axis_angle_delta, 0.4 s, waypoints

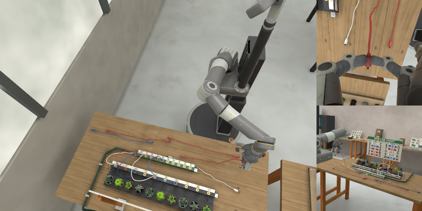R -121 609 220, 14 11 -98, 1 -99 -11, 5, tips 0 -16 158, 30 105 171, 0 12 160, -30 105 171. Base. Camera 205 1032 1547, 19 -47 -86, -97 -22 -9

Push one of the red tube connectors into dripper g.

position: 7.7 -0.5 9.0; rotation: 0.36 -0.92 0.16 4.6; gripper: 0.0; thumb: 0.0 1.3 -0.8; index: 0.0 -0.3 0.2; middle: 0.0 -2.1 -1.3; ring: 0.0 -0.3 0.2
base: 0.0 0.0 0.0
